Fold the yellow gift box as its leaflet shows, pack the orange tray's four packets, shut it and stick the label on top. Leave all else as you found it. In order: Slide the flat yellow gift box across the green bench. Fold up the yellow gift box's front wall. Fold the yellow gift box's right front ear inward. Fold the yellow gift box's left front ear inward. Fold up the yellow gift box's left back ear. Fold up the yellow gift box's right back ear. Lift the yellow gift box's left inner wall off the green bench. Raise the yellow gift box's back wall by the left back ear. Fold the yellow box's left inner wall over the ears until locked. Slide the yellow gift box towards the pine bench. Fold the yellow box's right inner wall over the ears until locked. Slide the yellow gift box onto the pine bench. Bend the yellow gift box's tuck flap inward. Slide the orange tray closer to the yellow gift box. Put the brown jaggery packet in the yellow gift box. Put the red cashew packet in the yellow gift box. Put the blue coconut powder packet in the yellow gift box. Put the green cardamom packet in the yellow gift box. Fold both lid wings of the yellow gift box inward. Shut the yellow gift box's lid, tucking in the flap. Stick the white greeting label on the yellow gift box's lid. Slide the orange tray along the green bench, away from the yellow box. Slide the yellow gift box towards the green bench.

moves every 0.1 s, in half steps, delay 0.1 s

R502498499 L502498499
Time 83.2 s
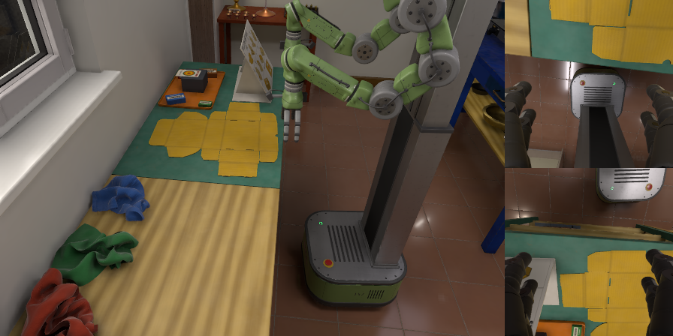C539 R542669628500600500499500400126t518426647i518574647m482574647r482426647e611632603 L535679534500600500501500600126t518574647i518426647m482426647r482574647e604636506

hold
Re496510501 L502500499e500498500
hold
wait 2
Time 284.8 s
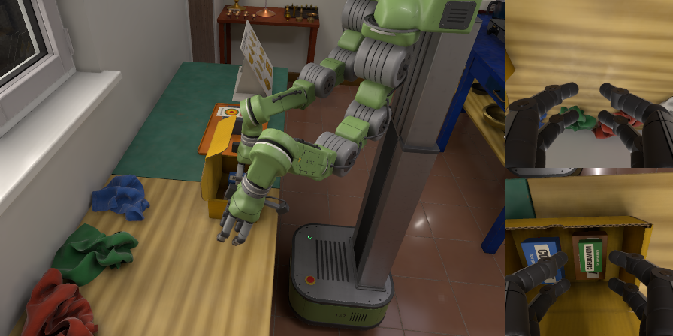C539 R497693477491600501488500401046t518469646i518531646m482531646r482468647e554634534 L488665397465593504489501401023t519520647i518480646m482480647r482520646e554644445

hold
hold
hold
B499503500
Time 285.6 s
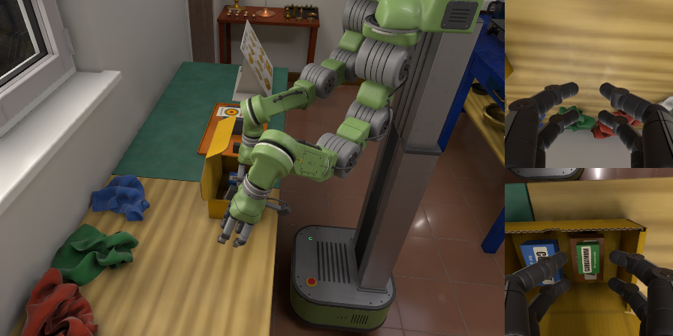C539 R498693474492600501488500401047t518469646i518531646m482531646r482468647e556633529 L489665394465594504489500401023t519520647i518480646m482480647r482520646e556644441

B478545500
B476549499
B475551499
B475550499
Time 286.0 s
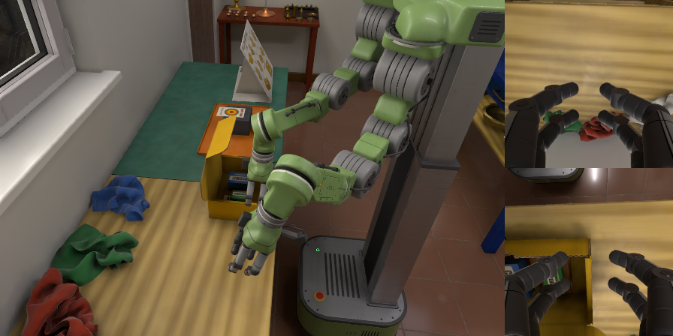C539 R505693453491600501488500401047t518469646i518531646m482531646r482468647e563633510 L496665373465593505489501401023t519520647i518480646m482480647r482520646e563644422

B476548499
B479544499
B482538499
B485529499
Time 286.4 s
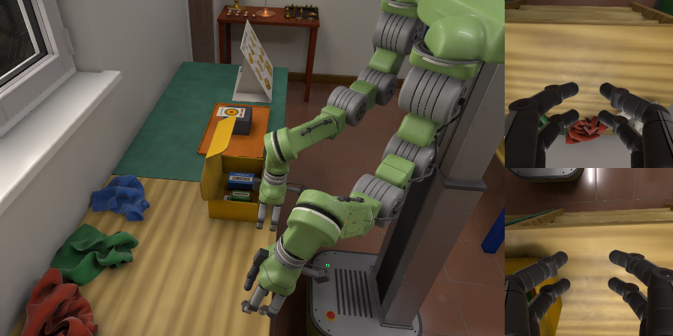C539 R513693432491600501488500401047t518469646i518531646m482531646r482468647e571633489 L504665352465593505489501401023t519520647i518480646m482480647r482520646e570644400

B489520499
B495511500
hold
hold
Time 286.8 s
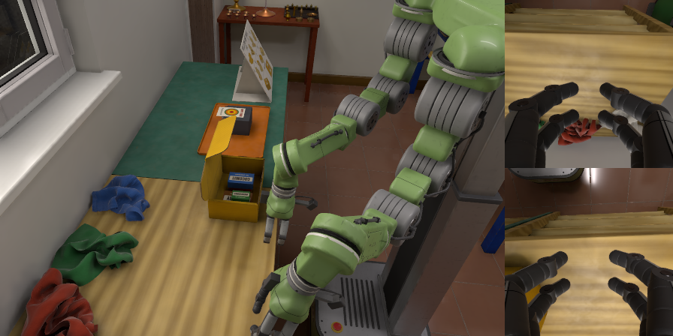C539 R517693422491600502487500401047t518469646i518531646m482531646r482468647e574633479 L507665341465593505488501401023t519520647i518480646m482480647r482520646e574644391

hold
hold
hold
R499492544499492503500t500503500i500497500m500497500r500503500 L495504541503512501500
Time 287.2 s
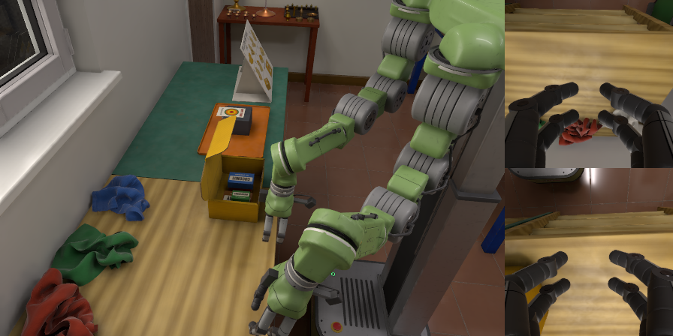C539 R516693423492600501487500401047t518469646i518531646m482531646r482468647e574633479 L506665343465594504488500401023t519520647i518480646m482480647r482520646e574644391

R491486594496482506500t500508500i500492500m500492500r500509500 L484510591503526501500
R491484620495478509500t500503500i500498500m500498500r500502500 L478510615502530499500
R489482621495478509500t500505499i500492499m500492499r500508498 L476508616502530499500
R490484617496478506500t500501500i500499500m500499500r500502500 L478510609502532499500
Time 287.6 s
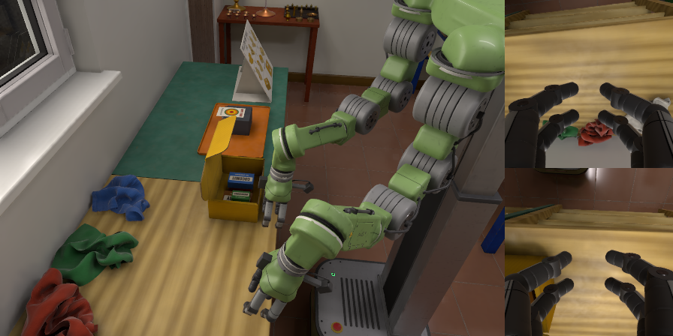C539 R515691437487599498498497400036t518474646i518526646m482527646r482474647e580639491 L504667357466593511474502403024t519520647i518480646m482480647r482520646e575645397

R489486610498478505500t500504500i500496500m500496500r500504500 L478514604504532500500
R489484609499480507500t500503501i500497501m500497501r500503501 L479514602504530500500
R489484610497480508500t500504501m500496501r500504501 L478514604504530500500
R491484614497478508500t500502499i500497499m500497499r500503499 L478512609504530500500
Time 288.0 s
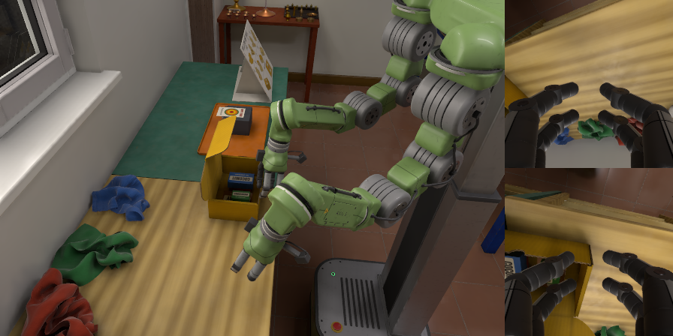C539 R512687462483598492514494401030t518477646i518523646m482523646r482477646e586645506 L498670381470593520453503412024t519520647i518480646m482480647r482520646e575647406

R491484614499478507500t500509497i500487496m500486496r500514496e520520544 L478510609504530500500e496502517
R490484612499480507500t500501500i500499500m500499500r500501500 L480512608504532500500
R489486610497480508500 L479512606504532500500
R489484610497480508500i500505502 L476512605504530500500
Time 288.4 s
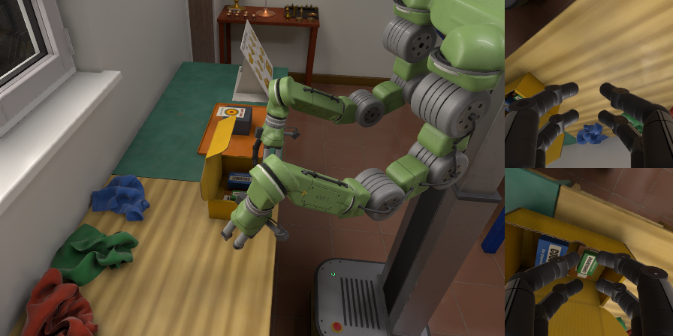C539 R509684486479597486531493405016t518483645i518515644m482515645r482486645e592649516 L494673404476593529434506425024t519520647i518480646m482480647r482520646e573648412

R489484610497478508500 L475512601504532500500
R489484610497478508500 L463512584508540503500
R489486610496480506500 L445510561513550505500
R489486610498480505500 L426512541516562508500
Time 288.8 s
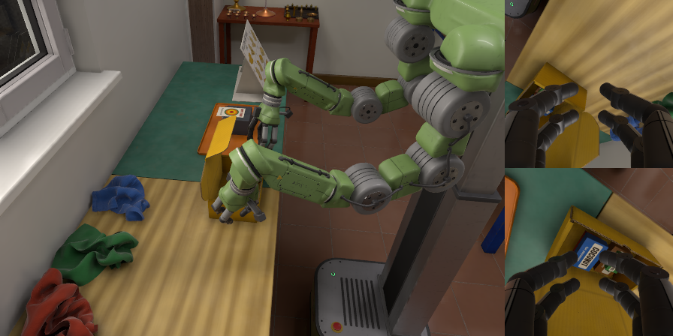C539 R506681509476595479546492412023t518480647i518520646m482520647r482481647e593649523 L487676426484591537417508445024t519520647i518480646m482480647r482520646e567648417

R490486606499480507500 L417512524519568509500
R491486594499482507500 L422510515519562509500
R492488581498484505500 L434506512517552510500e405432485
R491490573498482505500 L446504511513544510500e419422488
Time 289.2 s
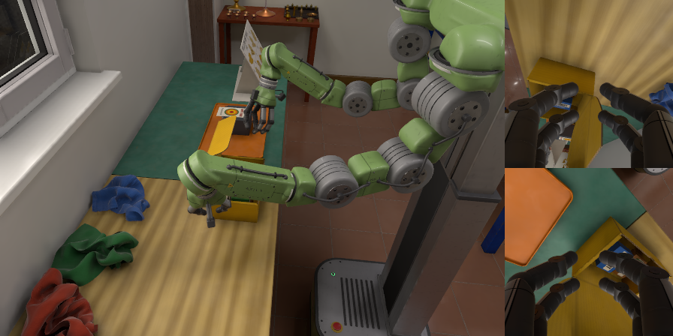C539 R504678532476593473559492420024t518480647i518520646m482520647r482481647e589647530 L471679433502585553401508490024t519520647i518480646m482480647r482520646e545640414

R473494561493468509500 L472498505508526508500
R450500547489454511500 L494498500
R429504527486442512500 L501498497
R417510508484434513500
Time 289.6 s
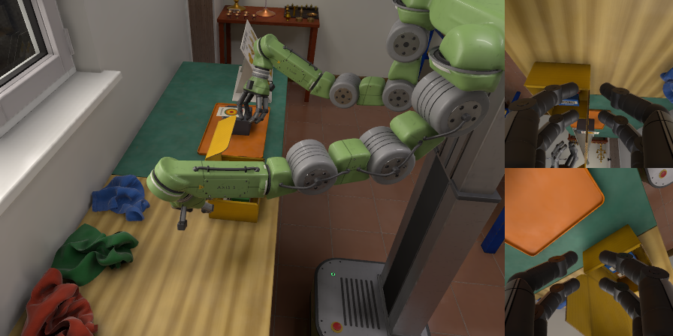C539 R497677545478590462577492436024t518480647i518520646m482520647r482481647e578644539 L464680435510581557401504512024t519520647i518480646m482480647r482520646e534629412

R422508500486440514500e398446542
R433506495488450513500e412436532
R446506494491458510500
R470502495494474507500
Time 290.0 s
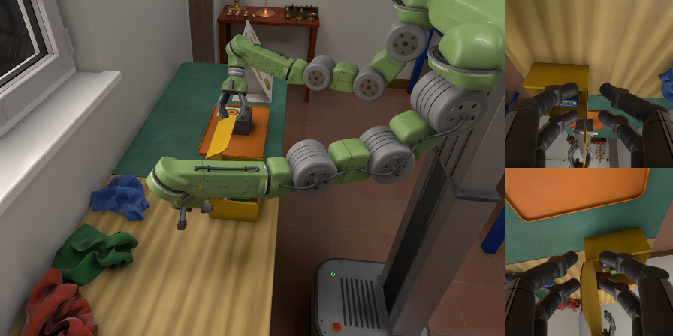C539 R481679546492583445597494477024t518480647i518520646m482520647r482480647e557632549 L463680435510582557401503512024t519520647i518480646m482480647r482520646e534629412

R492498497
hold
hold
hold
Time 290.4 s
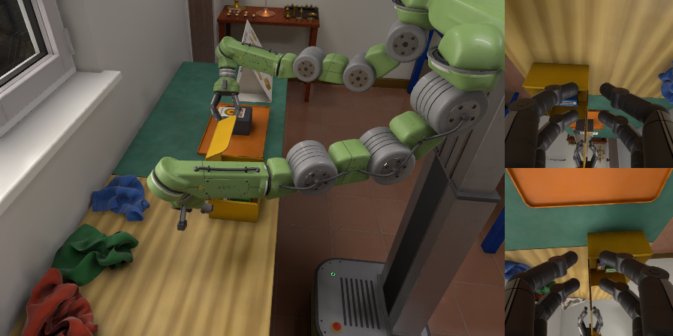C539 R477679545496581442599496489024t518480647i518520646m482520647r482480647e551627551 L463680435509582557401503512024t519520647i518480646m482480647r482520646e534630412

hold
hold
R501498497
hold
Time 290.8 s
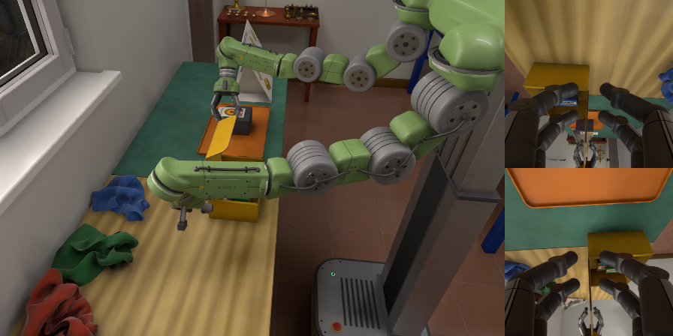C539 R477679545496581442599497488024t518480647i518520646m482520647r482480647e551627551 L463680435510582557401504512024t519520647i518480646m482480647r482520646e534630412

hold
hold
R502498473 L506498526
R498498447t500503500i500498500m500497500r500503500 L508498551t500497500i500503500m500503500r500498500
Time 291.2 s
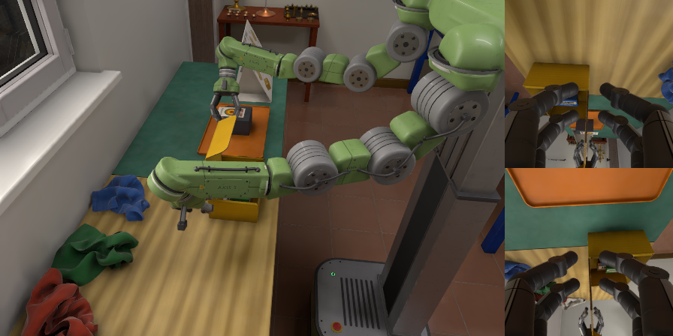C539 R476679545496582442599497488024t518480647i518520646m482520647r482480647e551627551 L463680435509582557401503511024t519520647i518480646m482480647r482520646e534630412

R496500437t500505500i500496500m500495500r500505500 L510498561499500498500t500495500i500505500m500505500r500495500
R498498442i500496500m500495500r500505500 L508498557t500495500m500505500
R500498457t500505500i500496500m500495500r500505500 L507498543t500495500i500505500m500505500r500495500
R499498472t500505500i500496500m500495500r500505500 L506498526t500495500i500505500m500505500r500495500
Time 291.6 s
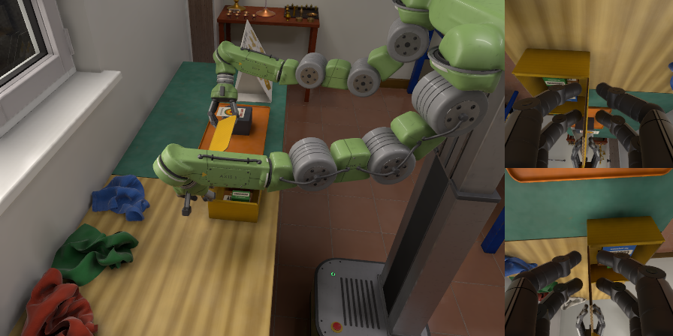C539 R475679532496582442599497488016t518485647i518516646m482516647r482485647e551630544 L465680448510582556401504512014t519515647i518484647m482485647r482516646e536632418

R501498487t500505500i500496500m500495500r500505500 L505498513t500495500i500505500m500505500r500495500
R503498492t500505500i500496500m500495500r500505500 L504498505t500495500i500505500m500505500r500495500
Rt500505500i500495500m500495500r500505500 Lt500495500i500505500m500505500r500495500
Rt500505500i500495500m500495500r500505500 L503498501t500495500i500505500m500501500r500495500
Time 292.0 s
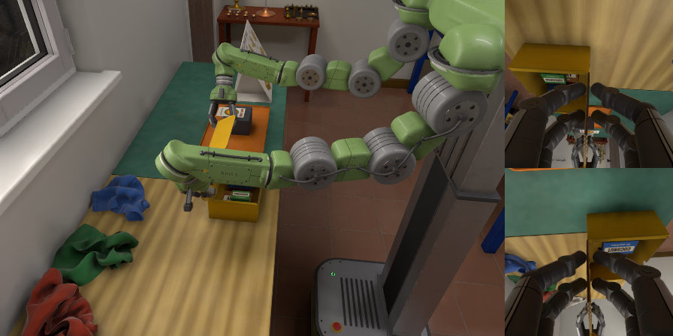C539 R475679529496582442599497488005t518491647i518512646m482510647r482490647e552631543 L465680450510582556401504512003t519509647i518490647m482489647r482510647e536632420

R504498498t500504500i500495500m500495500r500505500 Lt500499500i500505500r500495500
R503498497t500499500i500498500m500499500r500501500 L503498503t500496498i500505497m500507497r500496498
Rt500506497i500491496m500490495r500510495 Lt500490495i500514493m500517493r500488494
R505500496500504500500t500513493i500482491m500481490r500519490 L506500504500498500500t500484491i500522487m500524487r500480488
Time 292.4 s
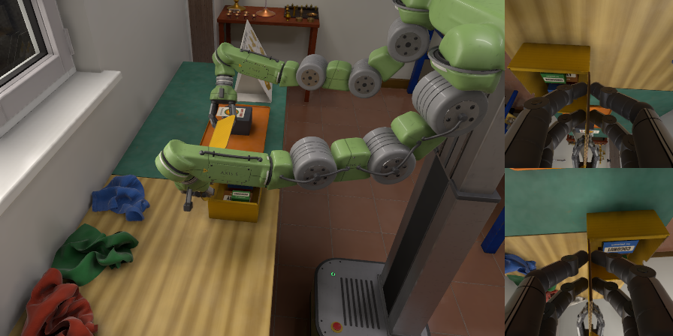C539 R475679529496582442599497488001t518492647i518509647m482508648r482492648e552631542 L465680450510582556401504512000t519507647i518492647m482491647r482507646e536632420

R512500493501520502500t500518490i500477486m500475485r500525485 L515498505501480502500t500483491i500524487m500525487r500478488
R524500490502538504500t500517491i500478487m500476486 L526498505502462504500i500523487m500524487r500479488
R531498487502546504500i500478488 L533498506500454506500
R531498487500548504500t500516492m500477487r500524487 L534498508500452506500
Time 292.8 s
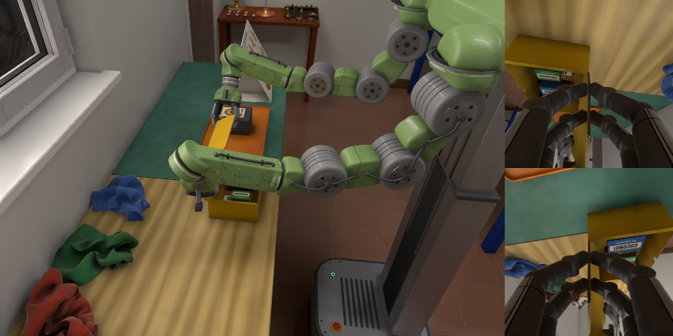C539 R477679528484582445595498469000t519494646i518507645m482506646r482494646e559636540 L467680451498582557400502493000t519506646i518493646m482492646r482506646e543638420

R527500487500548504500 L531498507502450504500
R525502483500548504500 L527502508502450504500
R523504482499548507500 L526502511505452507500
R522504480498550510500 L528502515506452508500
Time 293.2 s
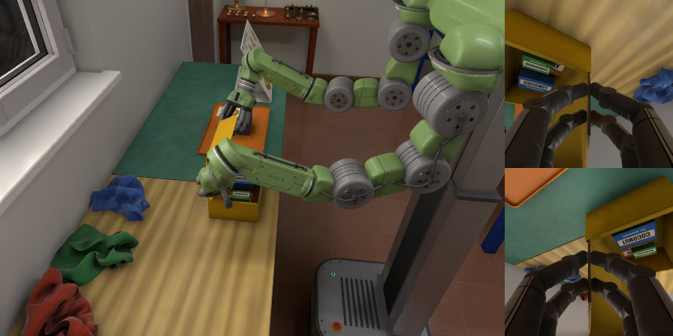C539 R482680526463581455579502438000t519494646i518507645m482506646r482493646e575647534 L473680452475582552409498458000t519506646i518493646m482493646r482506646e561649422

R523506477496548510500 L528504516506452508500
R522506476496548510500 L527506517508452510500
R519508477496548510500 L523506519508452510500
R519508477496548510500 L523506519506452510500
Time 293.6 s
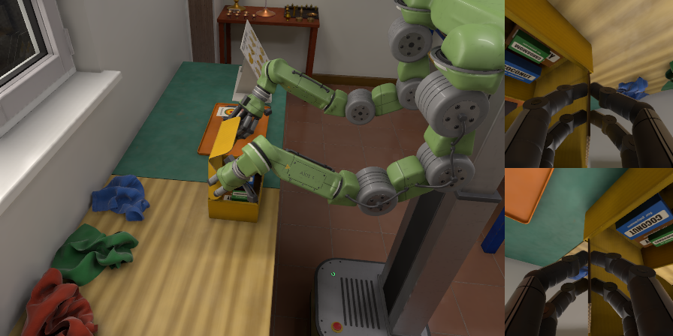C539 R486680523444577471551505414000t519494646i518507645m482506646r482493646e592654528 L478681454453577542430496429000t519506646i518493646m482493646r482506646e578658425

R519508477496548510500 L523508519506452510500
R517508478496548510500 L520506518508452510500
R515506479496548510500 L518506518508452508500
R513506479493548509500 L516506517509452507500
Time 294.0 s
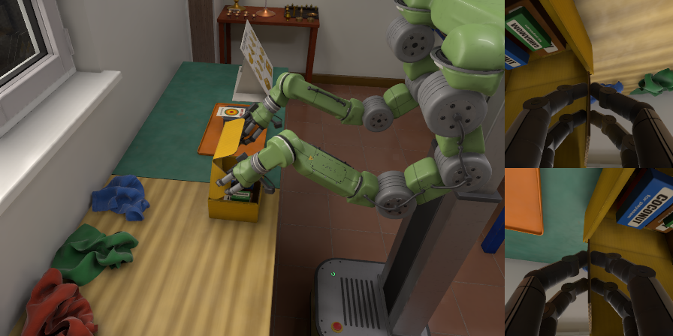C539 R489681519431572491518505402000t519494646i518507645m482507646r482494646e605658523 L482682457436572525459495409000t519506646i518493646m482492646r482505645e592662427

R511506480491548510500 L514504518512452508500
R509506481491548510500 L511506517512452508500
R509508481491546510500 L509506518513452510500i500522489r500481489
R508508482492544512500i500480489r500521487 L509506516513456510500
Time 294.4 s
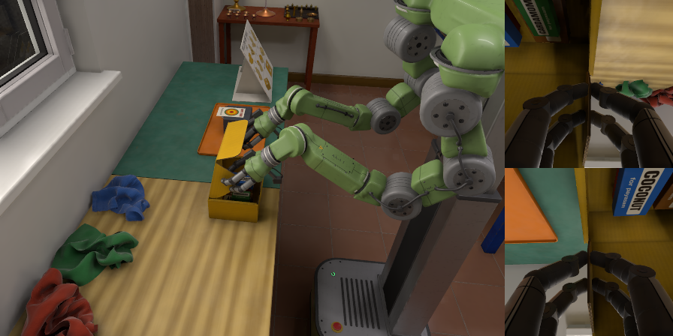C539 R491682515427567512483499401000t518494646i518507645m482509646r482495646e610660522 L485683461427568506492501400000t519506646i518493645m482491646r482504645e598664427

R506504489493528509500 L506502508508472508500
R505502496497512503500
hold
Rt500517491m500474486r500520488
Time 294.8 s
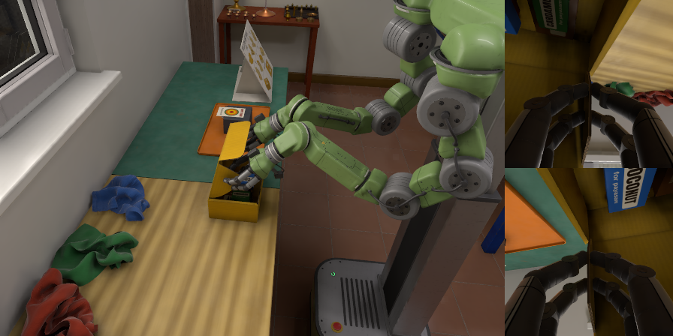C539 R491683513427565522468495405000t518494646i518507645m482509647r482496646e609660521 L486684462424564497508505400000t519507646i518494646m482491647r482504645e598664428

R505502502499500503500 L500500496502498504500
R512510504502498514500 L507510495503500514500
R521520504504498526500 L515518494504502524500
R523526503504498531500 L519524494502502532500
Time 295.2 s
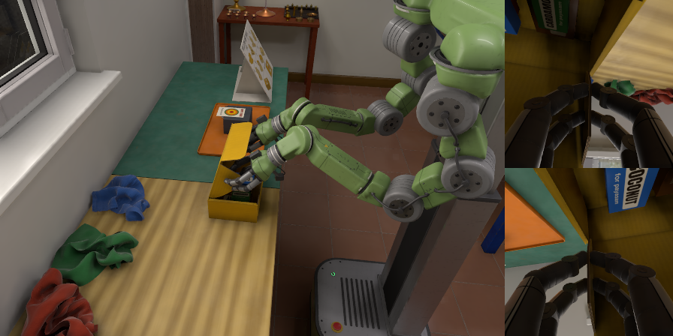C539 R493684513422559521469494405000t518494646i518507645m482509647r482496646e612661522 L487685462420560498507507400000t519507646i518494646m482491647r482504645e600665426

R522528502505500533500 L517526493504502535500
R520528501507498534500 L515528494501504534500
R516528502509492533500 L515528494498508533500
R515526505516482528500 L511526491491518532500
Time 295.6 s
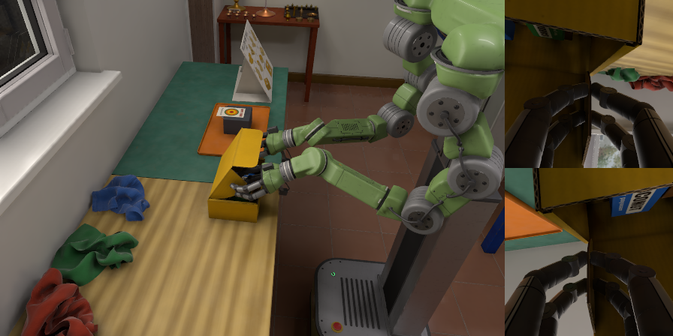C539 R496689513410539521474492404000t518494646i518507645m482509647r482496646e623666526 L490690461408539501502508400000t519507646i518494646m482491646r482504645e611669420

R513524505521474524500 L509522490485524528500
R508516503514482514500i500480490m500473486 L506514493490518517500
Lt499482490i500521488
R502502499501498502500
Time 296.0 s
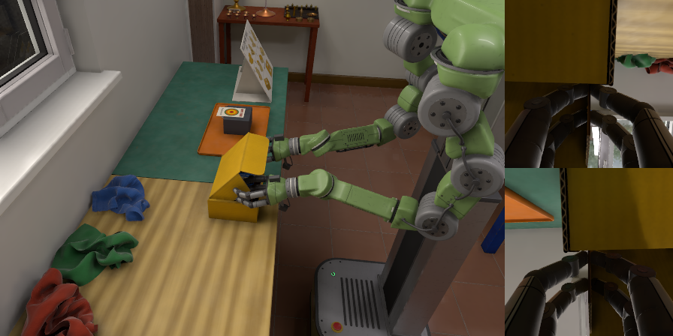C539 R498693514404525513487500401000t518494646i518507646m482507646r482494646e631668528 L492693460404525512488500401000t519506646i518493646m482493646r482506646e619670416

hold
R501500502i500479489m500476486r500523487
hold
hold
hold
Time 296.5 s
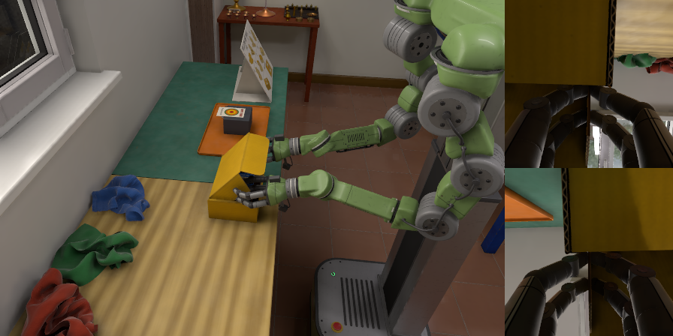C539 R498693514404524512488500401000t518494646i518508646m482507646r482494646e632668528 L491693460404525512488500401000t518506646i518493646m482493646r482506646e619670416

hold
L499498503
hold
L498498501
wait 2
R502500499t500513493i500484492m500481490r500518491 Lt500487493i500517492m500517491r500484492
Rt500504498i500494498m500493497r500506497 L500498500499502503500t500495498i500506498m500506498r500494498
R504498500502498499500t500499500i500501500m500501500r500499500 Lt500501500i500499500m500499500r500501500
Rt500499500i500501500m500501500r500499500 L502496499t500501500i500499500m500499500r500501500
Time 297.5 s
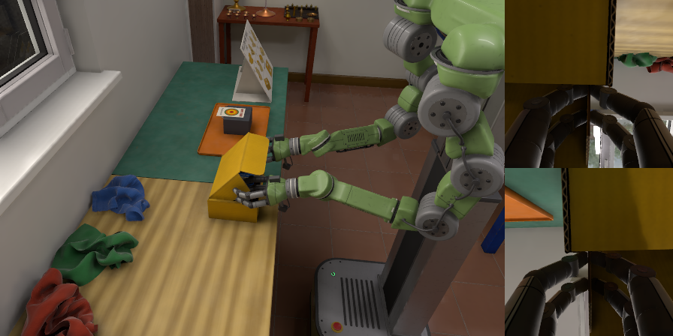C539 R498693514404524512488500401000t518493646i518508646m482507647r482493647e632668528 L491693460404524513487500401000t519507646i518493646m482492647r482507646e619670416

R504498500t500499500i500502500m500502500r500499500 L502496499498500501500t500502500i500498500m500498500r500501500
Rt500498499i500502499m500502499r500499499 L502498499t500502499m500498499r500501499
R504498500501498502500t500494500i500506500m500505500r500494500 L504498498498502501500t500505500i500494500m500495500r500505500
R506496500t500489499i500510500m500509500r500489499 L508498499t500510500i500491500m500491500r500511500
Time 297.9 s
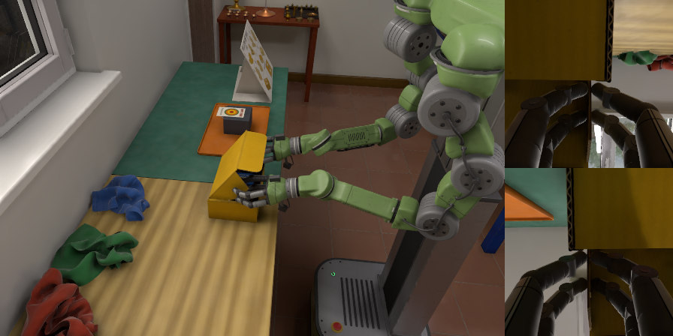C539 R499692514404524511489501401004t518490646i518510646m482510646r482490647e632668528 L492692460404524513487499401004t518510646i518491646m482490646r482510646e619670416

R522492500t500490500i500508501r500488499 L526494496t500510500r500511499
R538488497t500495500m500506500r500493500 L546488492499500498500t500502500i500498500m500498500r500505499
R554486495r500498500 L559484486500500496500t500503500i500495500m500495500r500505500
R560482499501500497500t500497500i500504500m500505500r500498500 L558482478500500494500t500504500i500494500m500494500r500504501
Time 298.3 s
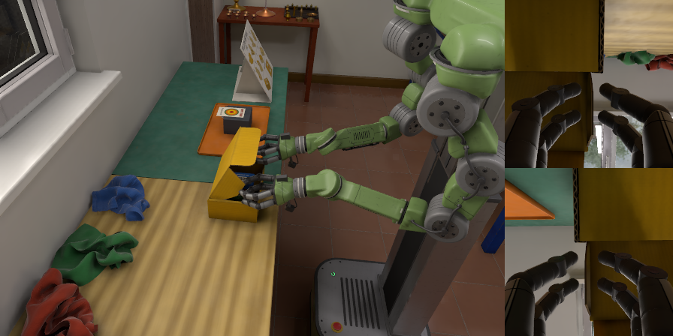C539 R504691513404524511489501401022t518480646i518518646m482518647r482479646e637666530 L498691459404525513486498401019t518518646i518483646m482483646r482520646e624669413

R551484524498502484500t500491500i500509500m500510500r500493500 L541484453498498479500r500503501
R537484554496504469500t500498500i500502500m500502500r500499500 L519484430496496465500
R520480563503506460500t500496500i500505500m500505500r500495500e512462467 L497478434483494459500e518472523
R505474559516508455500t500493500i500508500m500508500r500492500e474494469 L480472452462492460500e448504532
